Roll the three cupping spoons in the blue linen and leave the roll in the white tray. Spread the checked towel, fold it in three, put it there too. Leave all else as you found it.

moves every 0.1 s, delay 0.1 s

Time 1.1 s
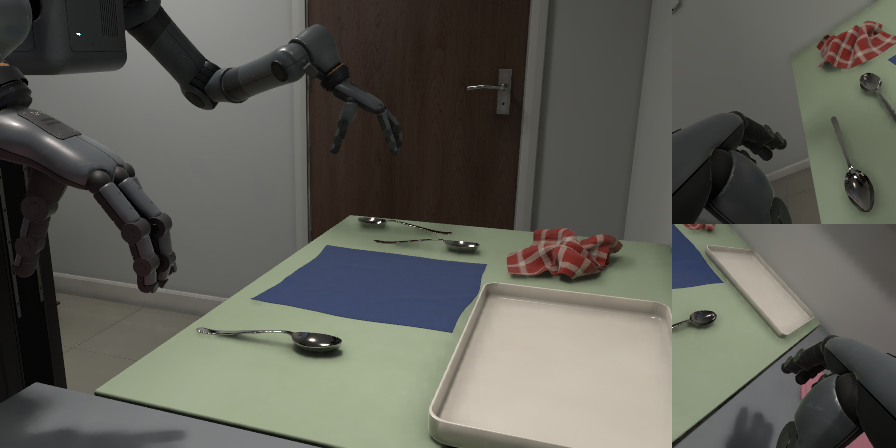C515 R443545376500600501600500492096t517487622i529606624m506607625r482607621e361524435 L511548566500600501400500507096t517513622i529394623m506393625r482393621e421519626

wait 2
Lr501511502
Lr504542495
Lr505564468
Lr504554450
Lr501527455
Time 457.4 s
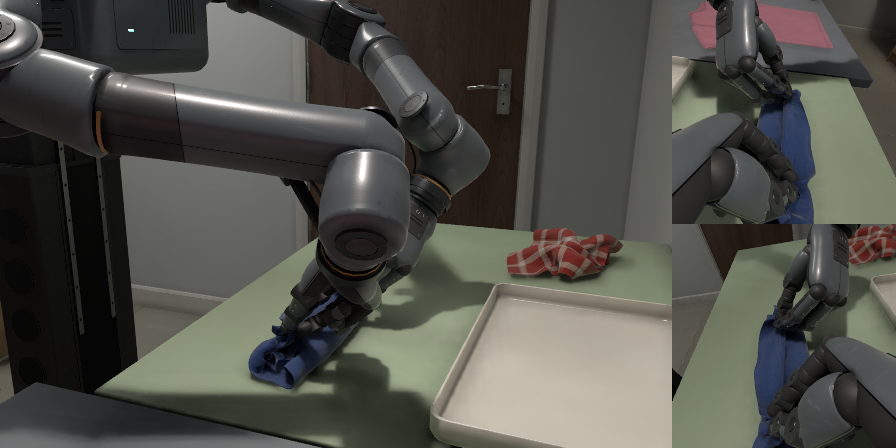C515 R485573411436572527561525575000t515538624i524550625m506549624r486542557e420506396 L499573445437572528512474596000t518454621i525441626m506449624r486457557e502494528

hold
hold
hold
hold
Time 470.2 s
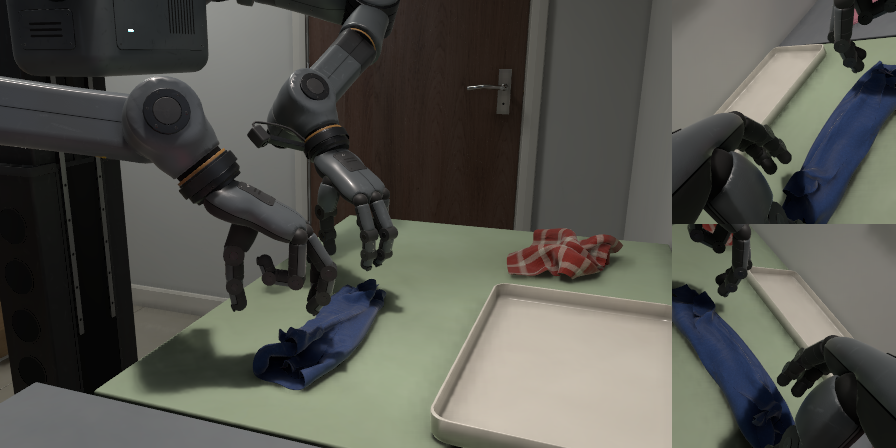C515 R478566410500600500600500499070t517504624i528590625m506590625r487540567e367501396 L501566453501600500429501571063t516493624i527414625m506413625r487460566e512482550

Li500499500
hold
hold
R500500500500501500500
R502501499500503500500 L500501501500497500500
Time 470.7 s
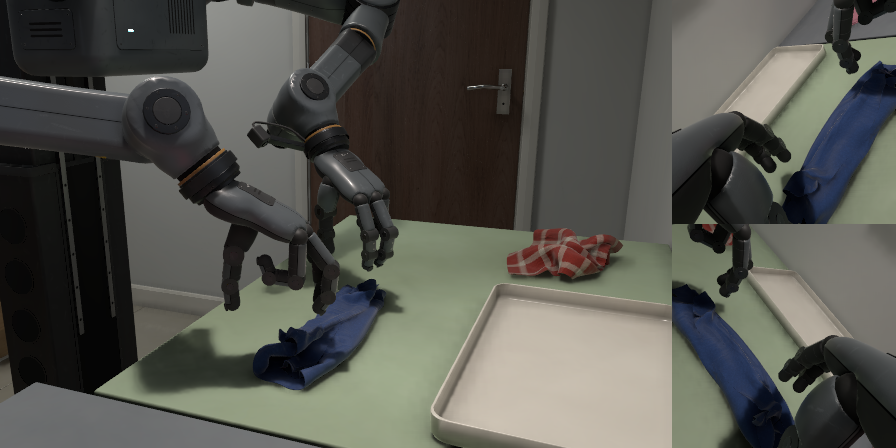C515 R478566410500600500600500498078t516500624i528594625m506594625r487540567e367502396 L501566453501600500429501571066t516495623i527412625m506412624r487460566e512482550

R504502497500506500500 L501502501500494501500
R506503495500509500500 L502503501500490501500
R507503495500510500500 L502504500500488500500
R507503495500511501500 L502505500501488500500
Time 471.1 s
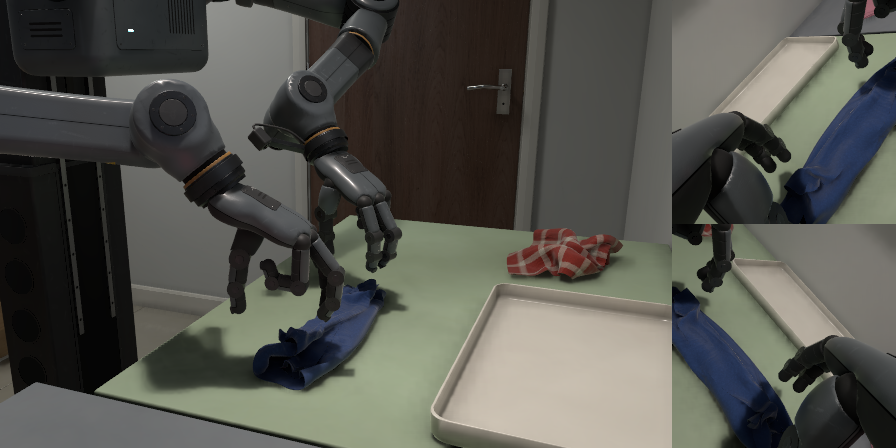C515 R481567408500600500599500486078t516500624i528594625m506594625r487540567e368507399 L501567454500600500420500560066t516495623i527412625m506412624r487460566e511486549

R507504495500510501500 L502505501501490501500
R506506495500509500500 L501508501500494501500
R504508496500508500500 L500511500500497500500e498505495
R503510499 L500512500
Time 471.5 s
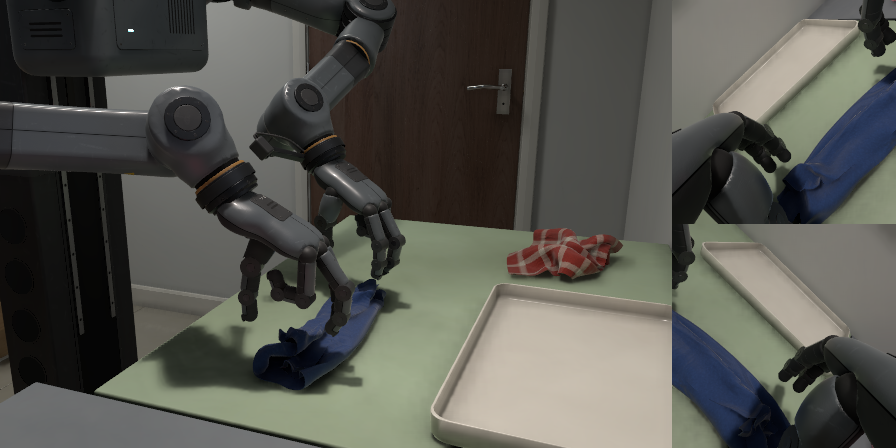C515 R483570406499600501596501472078t517500624i528594625m506594625r487540567e371513402 L502571454499600500414499551066t516495623i527412625m506412624r487460566e510489547

R501513499 L500511500
R500514500 L500512500
R500514500500501500500 L500512500
R500513500 L499511500
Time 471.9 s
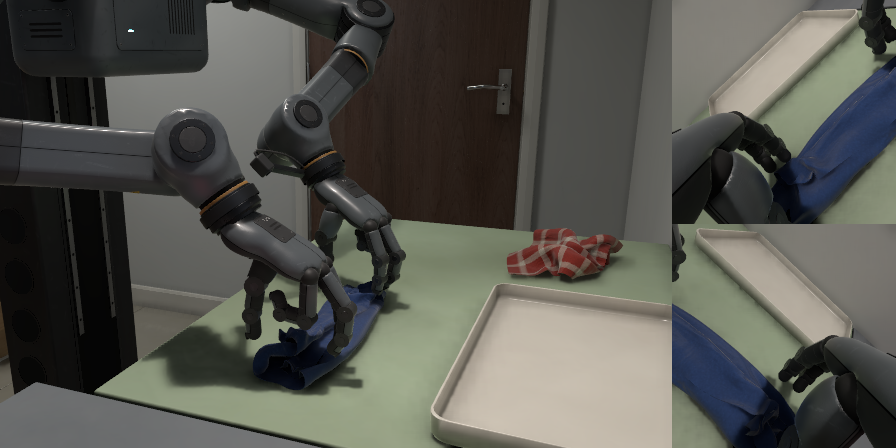C515 R484576406499600501596501471078t517500624i528594625m506594625r487540567e372516405 L502576454499600500414499551066t516495623i527412625m506412624r487460566e508492546

R500512500 L500510500
R500510500 L500508500
R500508500 L500507500
R500504501
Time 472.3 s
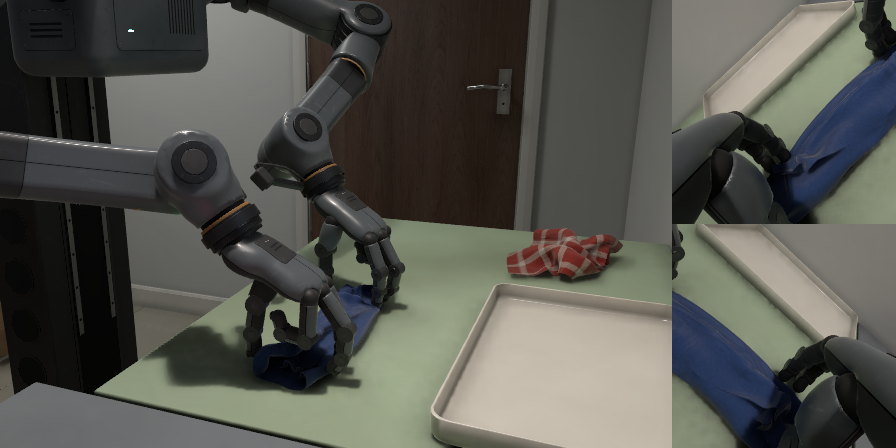C515 R484580406499600501596501471078t517500624i528594625m506594625r487540567e372517406 L502580454499600500414499551066t516495623i527412625m506412624r487460566e507494545

hold
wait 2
R500501500 L500501501
R500502500 L500502501
R500503500
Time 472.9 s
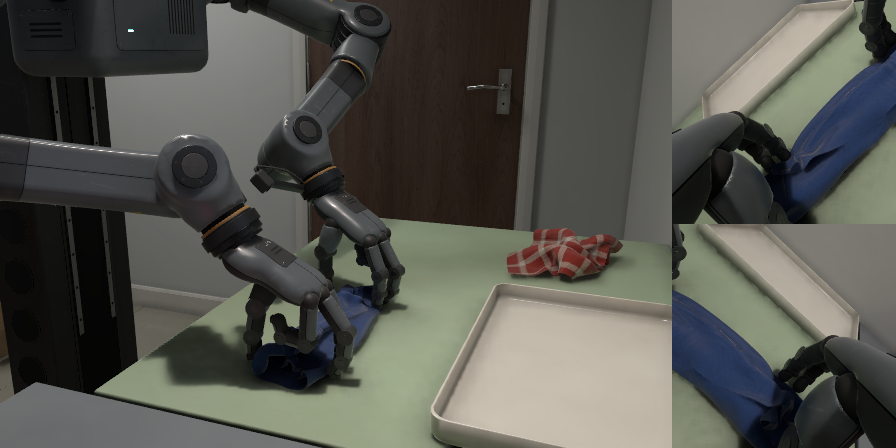C515 R484581406499600501596501471078t517500624i528594625m506594625r487540567e372518406 L502580454499600500414499551066t516495623i527412625m506412624r487460566e507494545

R500503500 L500502500i500501499
L500503500
hold
hold
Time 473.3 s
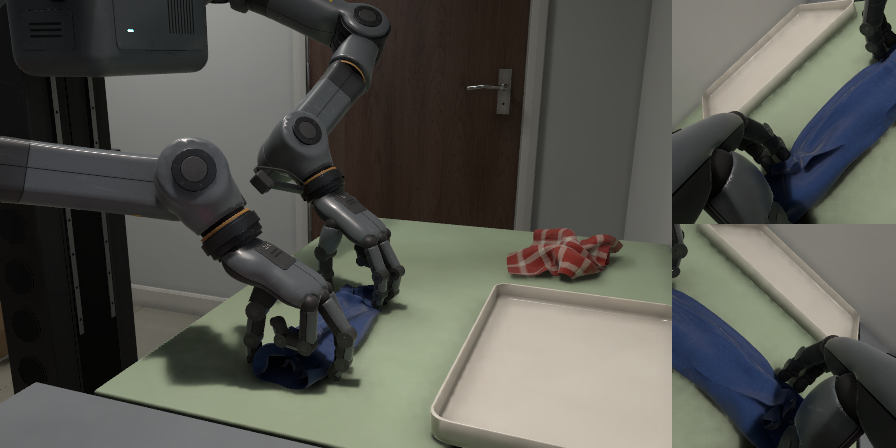C515 R484581406500600500596500471078t517500624i528594625m506594624r487540567e372518407 L502581454499600500414500551066t516495623i527412624m506412624r487460566e507494545

Li500501501
Rt500502500i500497500m500497500 Lt500497500i499506501m500503500
Rt500505500i500495500m500495500 Lt500494500i499507501m500505500
Lm500505500
Rt500504500i500495500m500495500 Lt500495500i499505500m500505500
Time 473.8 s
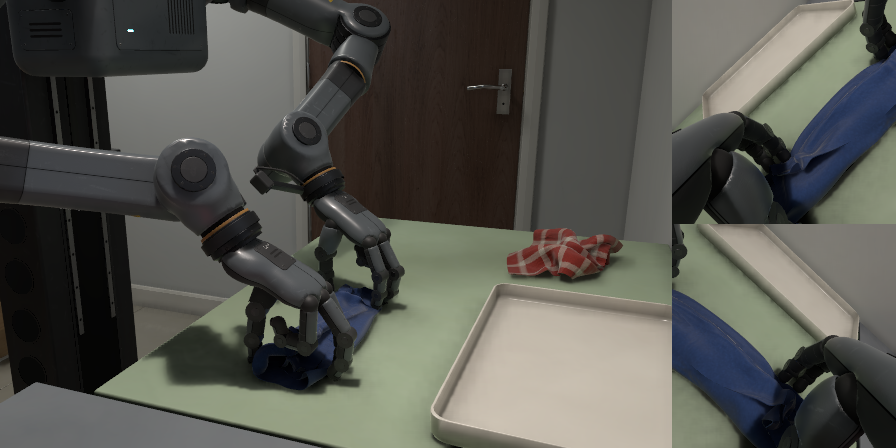C515 R484581406500600500596500471073t517502624i528591625m506592624r487540567e372518407 L502580454500600500414500551059t516491623i527415625m506415624r487460566e507494545

R499502500t500504500i500495500m500495500 Lt500496500i500505500m500505500
Rt500504500i500495500m500495500 Lt500496500i500505500m500505500
Rt500504500i499495500m500495501 Lt500496500i500505500m500505500
R500503500t500504500i499495500m500495501 Lt500496500i500505500m500505500
